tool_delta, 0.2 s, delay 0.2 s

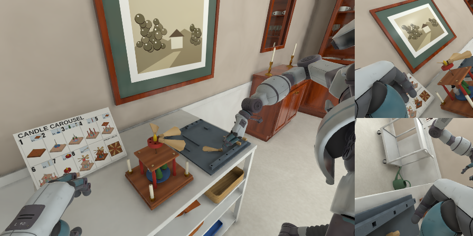R 257 575 776, -56 81 15, -31 -5 -95, 14, tips 21 34 153, 23 82 155, 9 55 93. L -234 368 243, -7 86 51, 9 51 -85, 62, tips 22 -17 153, 30 -99 154, 6 -99 154. Camera 664, -1 47 88, 100 2 0

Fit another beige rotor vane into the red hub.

R517491519497494496499t500500500i500500500m500500499 L500500501500500500501t500500500i500500500m500500500
